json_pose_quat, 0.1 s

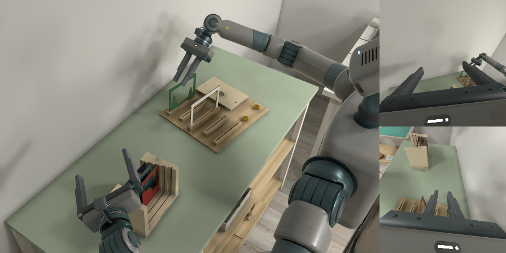R 754 -182 218, 9 73 -68, 99 -11 1, 30. L 570 437 408, 77 -63 -11, -54 -74 41, 128. Base. Camera 32 896 1223, 38 -61 -70, -83 -55 4
{"right": {"position": [0.754, -0.182, 0.218], "rotation": [0.264, -0.682, -0.612, -0.300], "gripper": 0.030}, "left": {"position": [0.570, 0.437, 0.408], "rotation": [0.348, 0.740, -0.096, 0.567], "gripper": 0.128}, "base": [0.000, 0.000, 0.000]}

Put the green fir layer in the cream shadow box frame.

{"right": {"position": [0.775, -0.238, 0.212], "rotation": [0.265, -0.689, -0.601, -0.307]}}
